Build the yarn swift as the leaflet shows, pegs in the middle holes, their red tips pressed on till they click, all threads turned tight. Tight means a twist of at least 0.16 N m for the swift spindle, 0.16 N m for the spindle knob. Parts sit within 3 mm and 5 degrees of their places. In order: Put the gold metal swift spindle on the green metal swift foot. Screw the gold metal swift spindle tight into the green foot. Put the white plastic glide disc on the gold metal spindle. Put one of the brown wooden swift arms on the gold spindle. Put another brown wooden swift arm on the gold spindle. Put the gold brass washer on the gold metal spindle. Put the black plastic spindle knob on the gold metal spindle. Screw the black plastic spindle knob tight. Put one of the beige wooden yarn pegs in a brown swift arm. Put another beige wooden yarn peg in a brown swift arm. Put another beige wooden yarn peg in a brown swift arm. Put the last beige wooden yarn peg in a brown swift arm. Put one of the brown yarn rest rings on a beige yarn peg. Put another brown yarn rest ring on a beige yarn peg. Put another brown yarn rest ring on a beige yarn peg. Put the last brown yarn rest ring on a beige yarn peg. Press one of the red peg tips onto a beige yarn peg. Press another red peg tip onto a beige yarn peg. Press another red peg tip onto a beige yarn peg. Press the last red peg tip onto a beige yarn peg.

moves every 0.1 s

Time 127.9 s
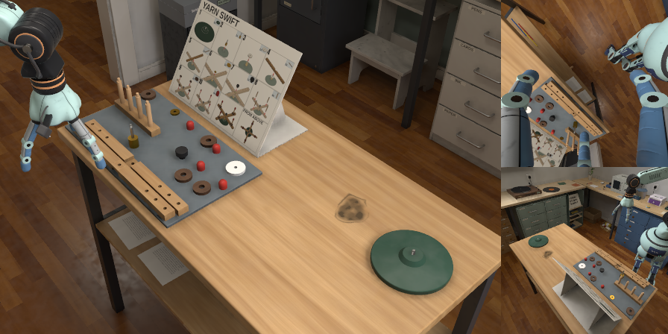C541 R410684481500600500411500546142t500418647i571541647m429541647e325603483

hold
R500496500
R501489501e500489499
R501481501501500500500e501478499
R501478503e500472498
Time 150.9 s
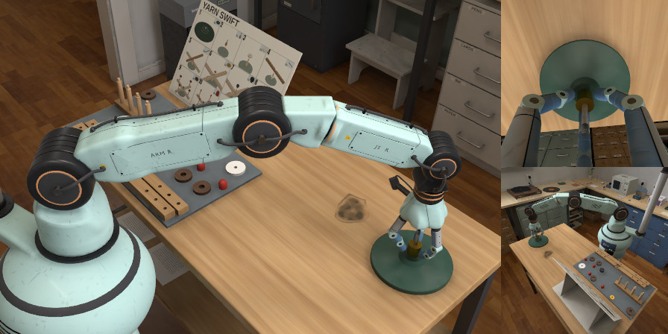C541 R589743471500600500599500515034t500475646i522512646m478512646e505659467

R500500500500442500500
R500500500500442500500
R500500500500443500500
R500500500500442500500
R500500500500442500500
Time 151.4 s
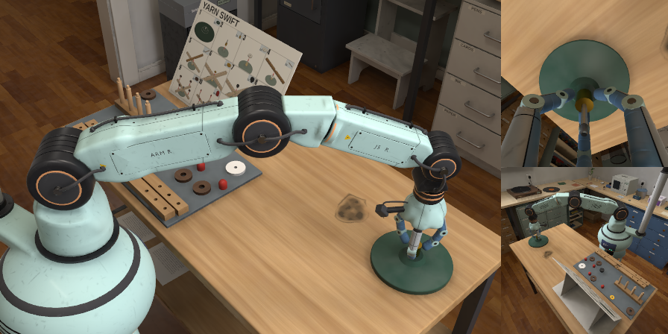C541 R589743471500600500531500595034t500475646i522512646m478512646e505658467

R500500500500443500500
R500500500500442500500
R500500500500443500500
R500500500500442500500
R500500500500442500500
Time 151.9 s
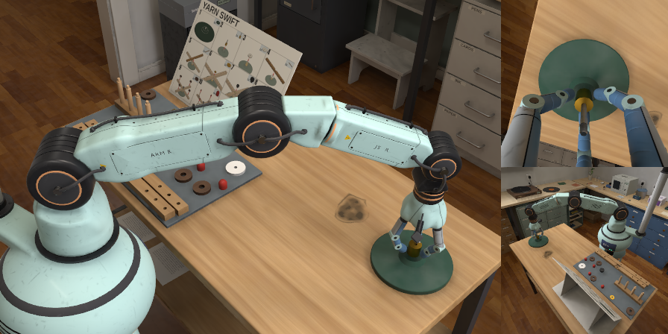C541 R589742471500600500438500578034t500475646i522512646m478512646e505658467

R500500500500443500500
R500500500500446500500
R500500500500467500500
R500500500500488500500
hold
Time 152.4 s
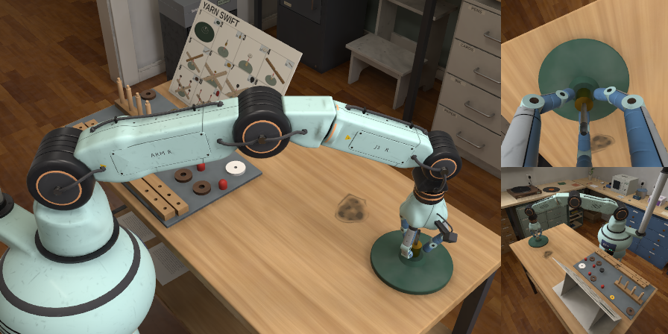C541 R589742471500600500401500516034t500475646i522512646m478512646e505659467

hold
R500500500500502500500t500504500i496498500m504498500
R500500500500503500500t500510500
R500500500500504500500t500509501i496498500m504498500
R500500500500508500500t500499500i496498500m504498500
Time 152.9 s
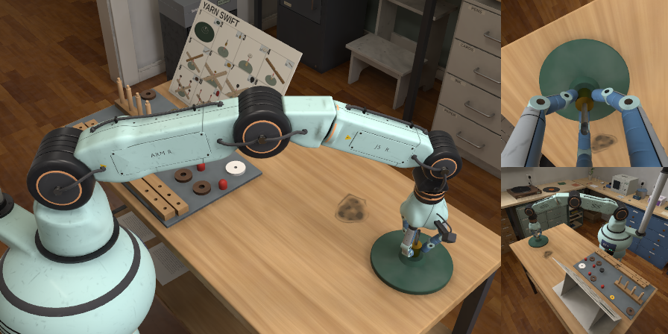C541 R589742471500600500402500521025t500480648i518511647m482511647e505659467

R500501500500518500500i496498500m504498500
R499501500500529500500t500508497i494496497m506496497
R500501500500541500500t500515495i487493493m513492493
R501500500500551500500t500519493i481490489m518489489
R500500500500556500500t500517492m518488489
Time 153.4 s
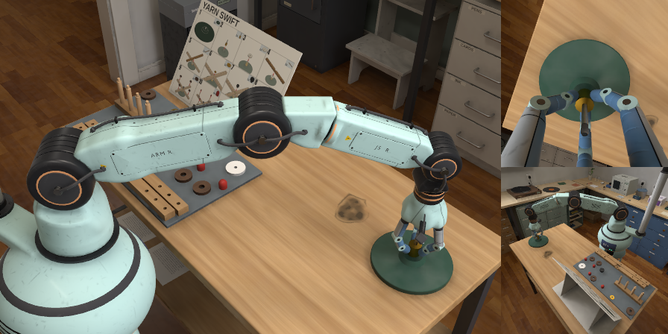C541 R589743470500600500441500581022t500482647i517509646m484511646e505659467

R499500501500557500500
R499500501500557500500i481491489
R500500501500557501500
R500500501500557501500
R500500501500556500500
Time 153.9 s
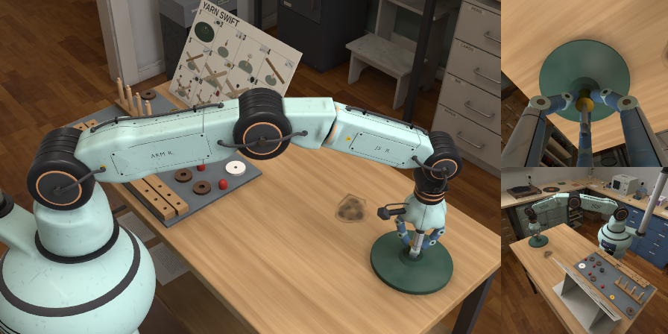C541 R589743471500600500543500590022t500481647i517509646m484511646e505659467

R500500500500557500500
R500500500500557500500
R500500500500557500500
R500500500500557500500
R500500500500556500500
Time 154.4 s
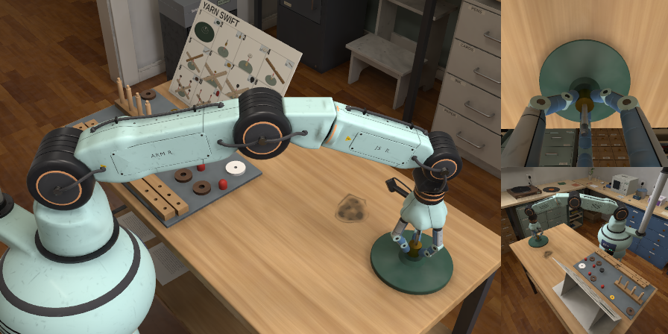C541 R589743471500600500600500506022t500482646i516509646m484511646e505659467

R500500500500557500500
R500500500499557500500i481492490m516488490
R500500500499556500500
R500500500500557500500m517487489
R500500500500557499500
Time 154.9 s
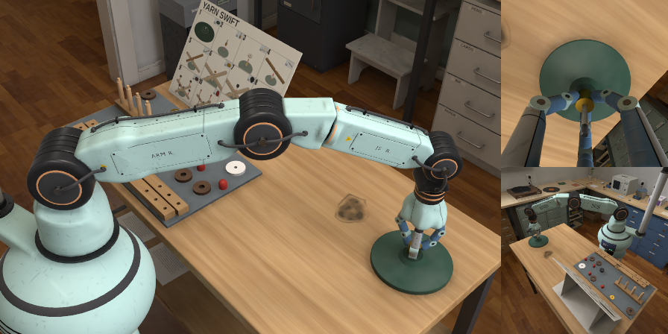C541 R589743471500600500552500415022t500482646i516510646m484511646e505660467

R500500500500557500500
R499500500500556500500
R499500500499557500500
R499500500499557500500
R499500500500556500500
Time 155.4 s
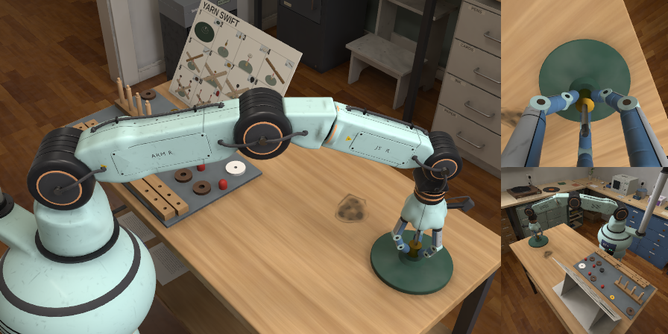C541 R589743471500600500450500413022t500482646i516510646m484511646e505659468

R499500500500556500500
R499500500500557500500
R499500500500553500500
R499500500500533500500
R499500501499511501500
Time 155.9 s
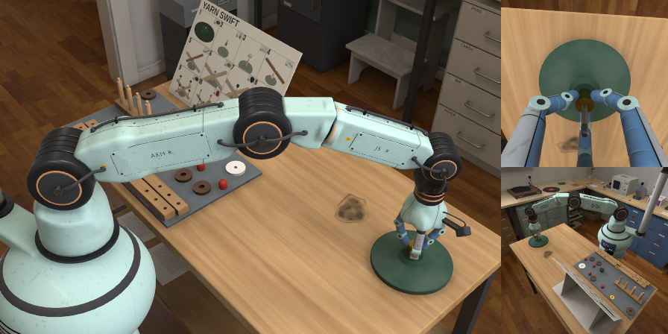C541 R589743470500600500403501477022t500482646i516510646m484511646e505659467

Rt500516492i481493490m518488489
R499500501500500500500
hold
hold
R499500501500498500500t500512495i485495493m513491493
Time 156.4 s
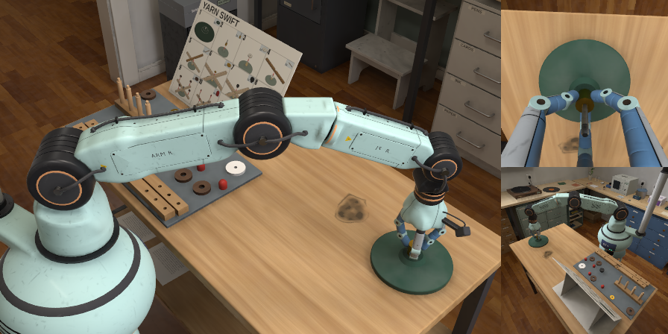C541 R589743471500600500402500479022t500482646i516510646m484511646e505659467

R499500501500496500500t500504498i495498498m505497498
R499500501500489501500t500499500i501500500m499501500
R499500501500478501500t500497500i503501500m498502500
R499500500500462500500t500496500i504502500m496503500
R500500500501449500500m497502500
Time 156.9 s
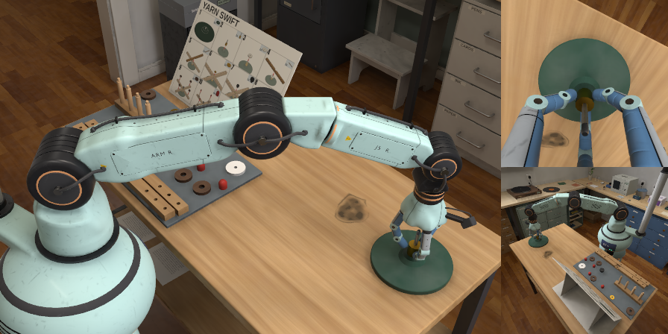C541 R589743471500600500421500439030t500477647i520512646m481513646e505659468

R500500500501443500500t500498500
R500500500500442500500t500498500m499499500
R500499500500443500500m499499500
R500500500500442500500m499499500
R500501500501442500500
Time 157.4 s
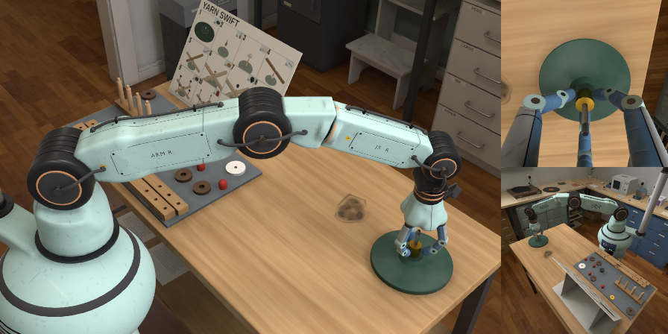C541 R589743471500600500508500400033t500475647i521512647m479513647e505659468

R500500500501442500500
R500500500500443500500
R500500500500443500500
R500500500500442500500i501500500
R500500500500442500500
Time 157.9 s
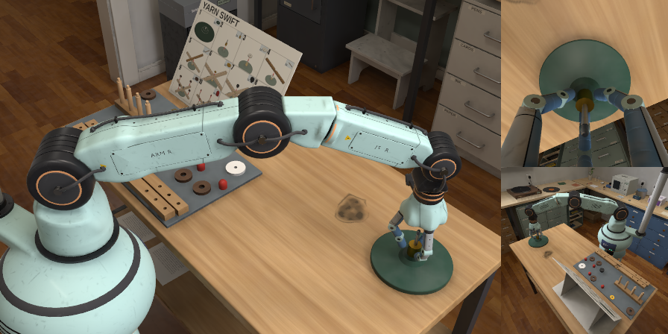C541 R589743471500600500596500472033t500475647i522512647m479513647e505659468

R500500500500443500500
R500500500500442500500
R500500500500442501500
R500500500500442501500
R500500500500442500500
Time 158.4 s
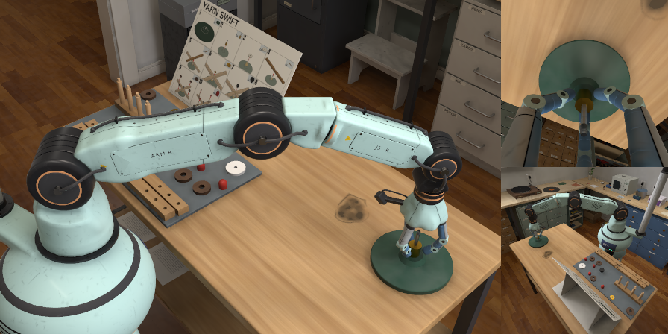C541 R589743471500600500569500573034t500475647i522512647m479513647e505659468

R500500500501442500500
R500500500500442500500
R500500500500443500500
R500500500500442500500
R500500500500442500500
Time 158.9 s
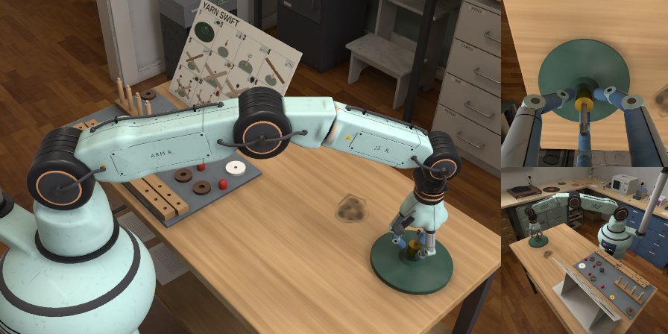C541 R589743471500600500467500594034t500475647i522512647m479513647e505659467

R500500500500442500500
R500500500500442500500
R500500500500442500500
R500500500500446500500
R500500500500467500500
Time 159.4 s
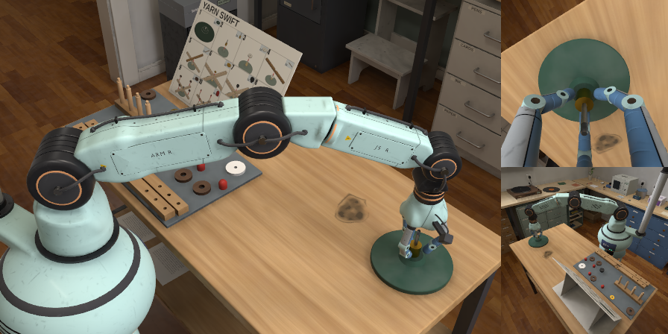C541 R589743471500600500404500526034t500475647i522512647m479513647e505659468

R500500500500488500500
hold
hold
R500500500500502500500t500505500i495498500m504497500
R500500500500503500500
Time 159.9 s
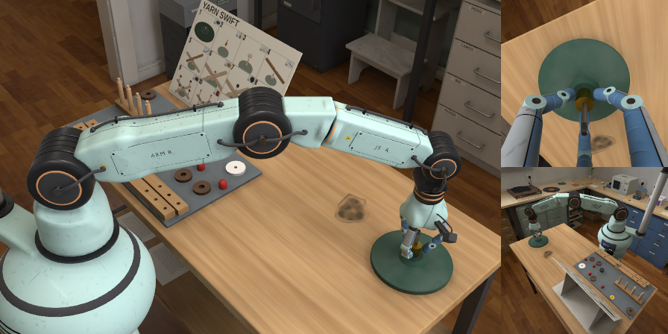C541 R589743471500600500401500517032t500476647i521512647m479512647e505659468

R500500500500504500500t500505500i495498500m504497500
R500500500500508500500t500501500i495497500m504498500
R500500500500518500500i500499500m502499500
R500500500500529500500t500507497i493496496m507496496
R500501500500541500500t500513494i485493492m513491492
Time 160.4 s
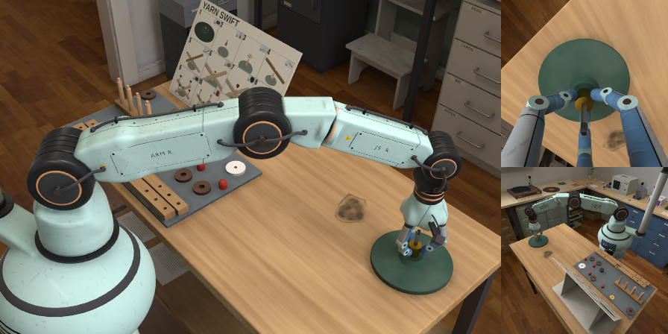C541 R589743471500600500414500551023t500480647i518509647m484510646e505659468

R500500500500551500500t500517492i480491489m518488489
R500500500500555500500
R500500500500557500500t500515493m517488490
R500499500500557500500
R500499500500557500500
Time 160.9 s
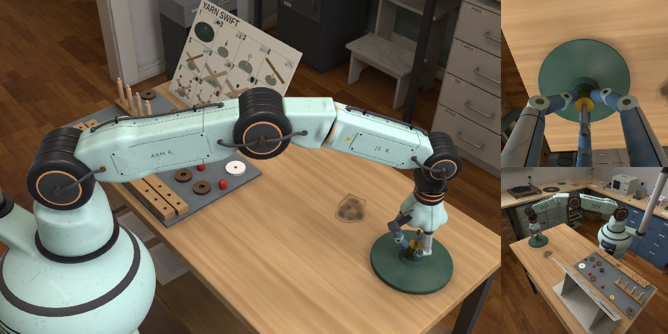C541 R589743471500600500490500600022t500481646i517509646m484510646e505659467

R500500500500557500500
R499500500500557500500
R499499500500557500500
R500500500500556500500
R500500500500556500500m517487489
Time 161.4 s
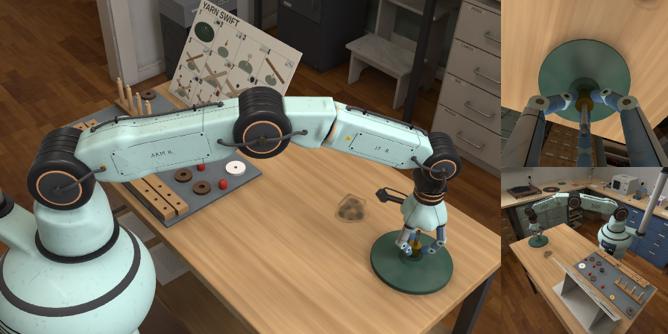C541 R589743471500600500583500556022t500481646i517509646m484510646e505659467

R500499500500557500500
R500500500500557500500
R499500500500556500500
R499499500500556500500i481492490
R500500500500556500500
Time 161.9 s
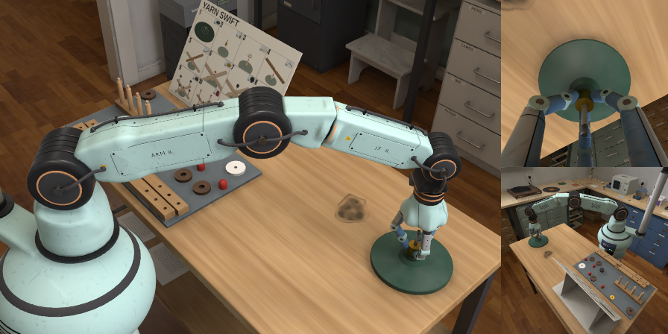C541 R589743471500600500583500445022t500481646i516509646m484510646e505659467

R500500500500557500500
R499499500500557500500
R499499500500556500500
R499500500500557500500
R499499500500556500500
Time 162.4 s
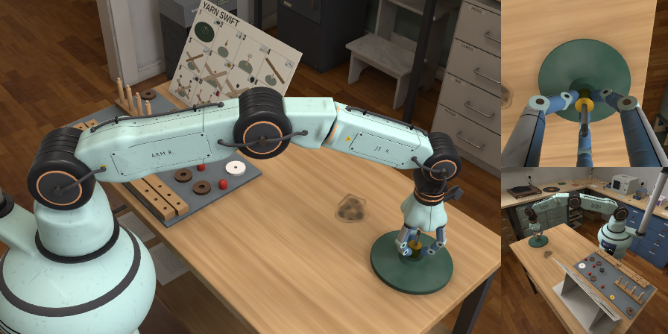C541 R589743471500600500502500400022t500481646i516510646m484510646e505659467

R499499500500557500500
R499500500500557500500m516486489
R499500501500557500500
R499499501500556501500
R500499501500552501500
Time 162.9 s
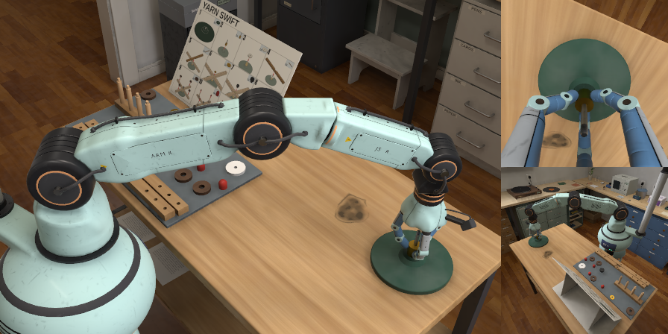C541 R589743470500600501409500460022t500481646i516509646m484510646e505659467

R500500501499533500500
R499499501499512500500
R499499501500502500500
hold
hold
R500499501500499500500t500511495i485494493m513490493
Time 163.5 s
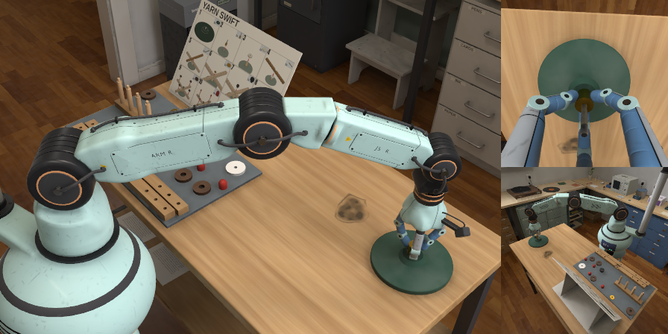C541 R589743470500600500402500478022t500481646i516510646m483509646e505659467

R500499501500496500500t500504499i495498498m505496498
R500499501500488500500t500499500i501500500m499500500
R499500501500478500500t500497500i503501500m497501500
R499500501500463500500t500496500i503502500m497502500
R500500500500449500500
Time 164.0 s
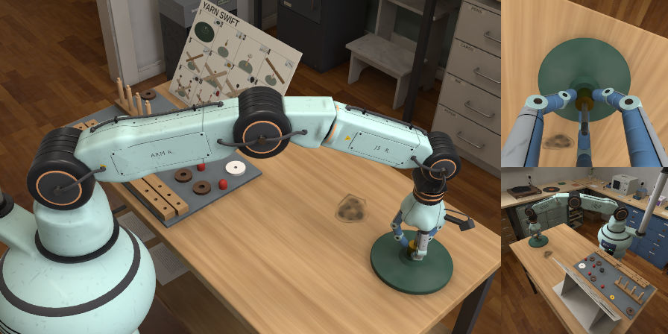C541 R589743471500600500415500447028t500477647i519512647m481510646e505659468

R501500500500443500500
R500500500501442501500i501500500
R500500500501443501500i502500500m499501500
R500500499500442500500t500499500
R500500499500443500500
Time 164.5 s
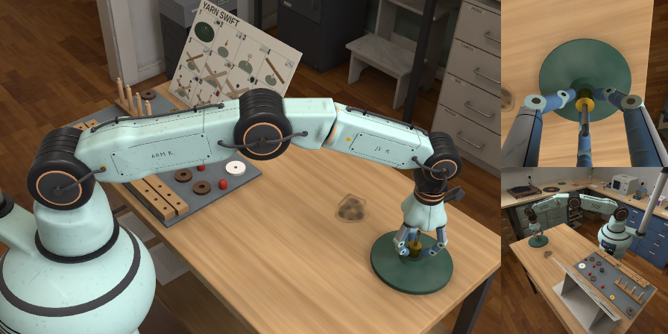C541 R589743471500600500508500400033t500476647i521512647m479512647e505660468

R500500500501442500500
R500501500501442500500
R500500500500443500500
R500500500500442500500
R500500500500442500500
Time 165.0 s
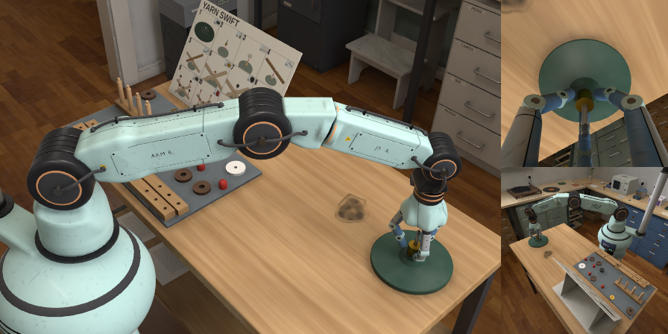C541 R589743471500600500592500461034t500475647i522512647m479512647e505659468

R500500500500442500500
R500499500500442500500
R500500500500442500500
R500500500500443500500
R500500500500442501500
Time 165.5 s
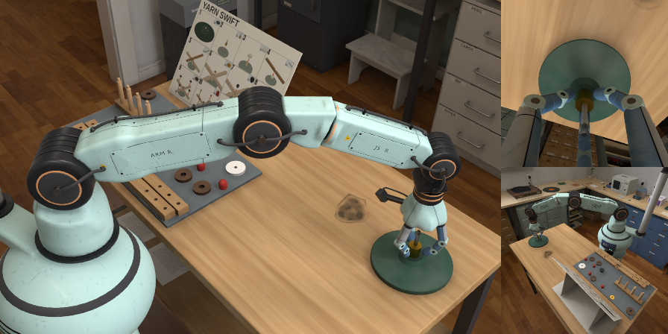C541 R589743471501600500577500564034t500475647i522512647m479512647e505659468

R500500500500442501500
R500501500500443500500
R500500500501442500500
R500499500501441500500
R500500500500442500500
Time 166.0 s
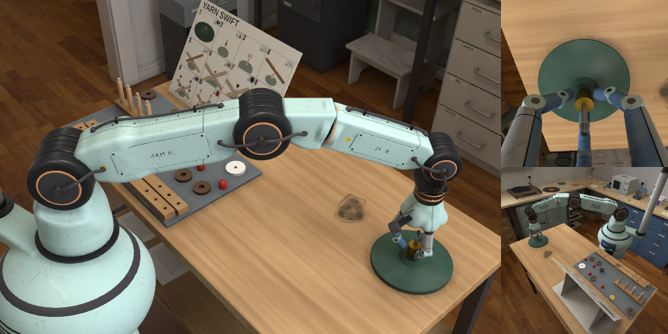C541 R589743471500600500489500599034t500475647i522512647m479512647e505659467

R500500500500442500500
R500500500500442500500
R500500500500443500500
R500500500500447500500
R500500500500466500500
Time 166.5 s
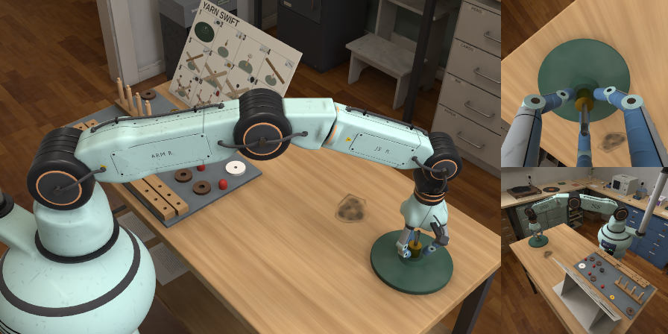C541 R589743471500600500404500527034t500475647i522512647m479512647e505660467

hold
R500500500500498500500
hold
hold
R500500500500502500500t500505500i496498500m505497500
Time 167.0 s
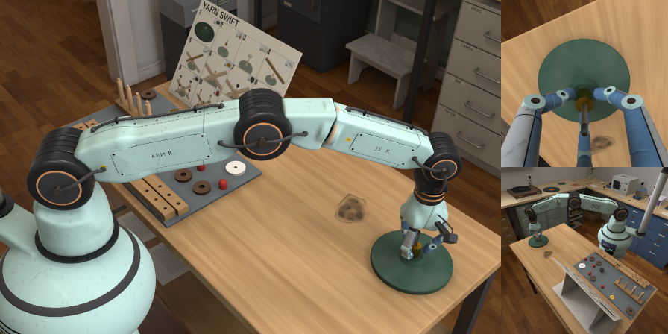C541 R589743471500600500401500516034t500475647i522512647m479512647e505660467

R500500500500503500500
R500500500500504500500t500506500i495498500
R500500500500508500500t500506500i495498500m505497500
R500500500500517500500t500500499i498499500m501500500
R499500500500528500500t500506497i493496496m508495496
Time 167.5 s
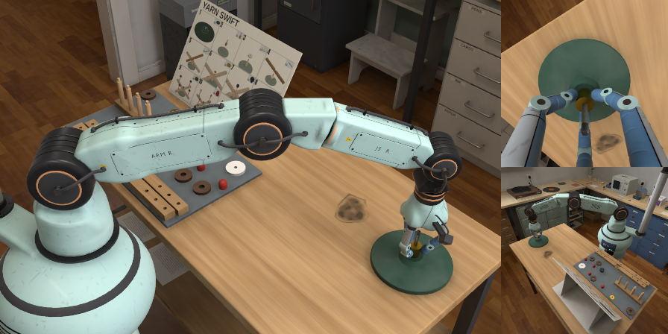C541 R589743471500600500405500532025t500480648i518510647m483511648e505660467

R499501500500542500500t500512494i485492492m515491491
R500500500500552500500t500517492i481490489m519488488
R500500500500556500500
R500499500500556500500
R499499500499556500500
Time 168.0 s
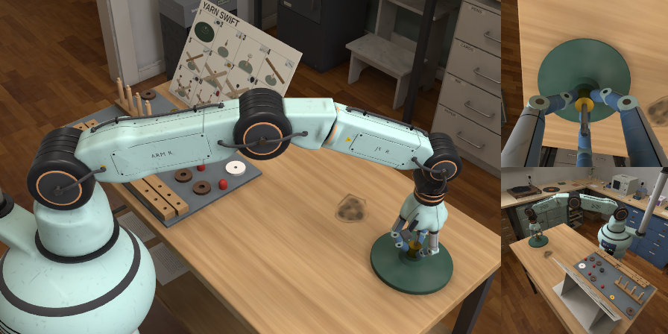C541 R589743471500600500469500595022t500481646i517509646m484510646e505659467

R499499500499557500500
R499499500500557500500
R499499500500557500500
R499499500500557500500
R499499500500556500500
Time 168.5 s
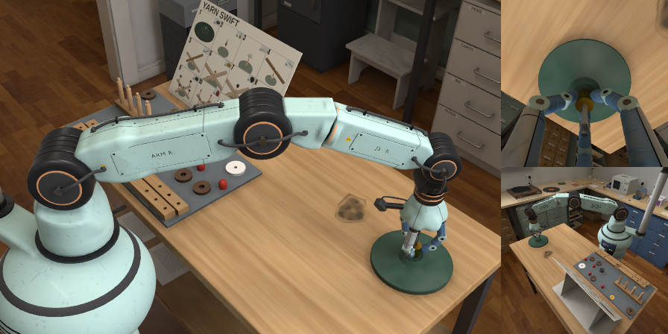C541 R589743471500600500570500572022t500481646i517509646m484510646e505659467

R499499500500556500500
R500499501500557500500m518487489
R500499501500556500500
R499499500500556500500
R499499500500556500500
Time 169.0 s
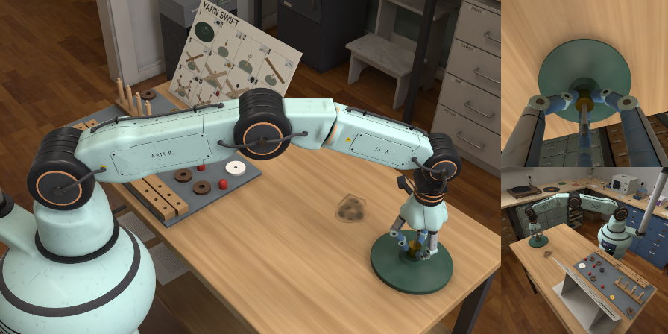C541 R589744471500600500597500474022t500481646i517509646m484510646e505659467

R500499500500557500500
R500499501499557500500
R500499501499557500500
R500499500500557500500
R499499500500556500500
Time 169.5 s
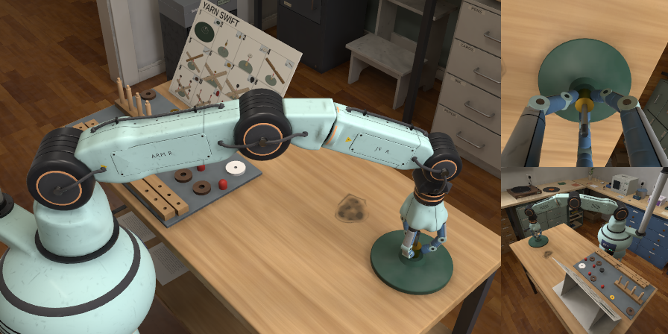C541 R589744471500600500533500405022t500481646i517509646m484510646e505660467

R499499500500556500500
R500499500500557500500
R500499500499556500500
R500499500499557500500
R500499500500557500500
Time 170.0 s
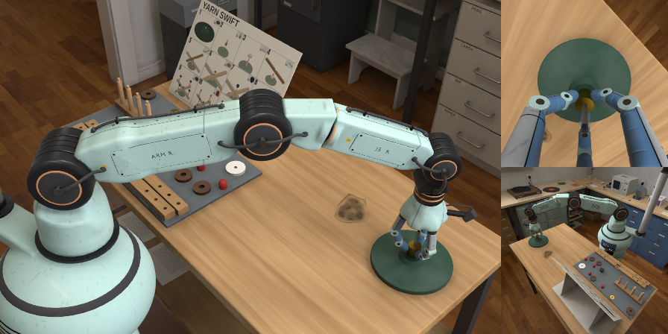C541 R589744471500600500425500433022t500481646i517509646m484510646e505660467

R499499500500553500500
R499499500500533500500
R500499500500512500500
hold
hold
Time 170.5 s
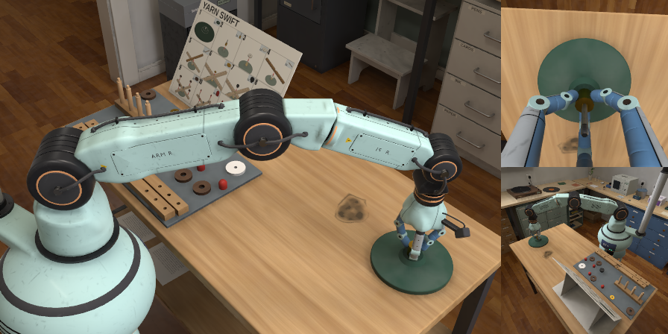C541 R589744471500600500402500479022t500481646i517509646m484510646e505660467

hold
hold
R499499500
R499498500
Rm517487489
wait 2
R499498500500499500500t500508497i490495496m509493496
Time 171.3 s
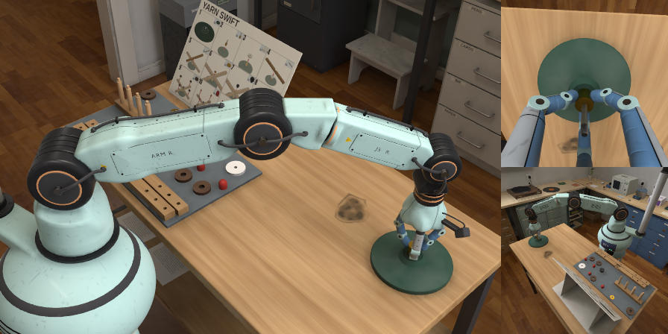C541 R589744471500600500402500478022t500481646i517509646m484509646e505659467

R499498500500497500500t500501500i499500500m501500500
R500499500500489500500t500498500i502501500m498501500
R500499500500479500500t500496499i504502499m497502499
R499499500500465500500m497502499
R499500500500453500500
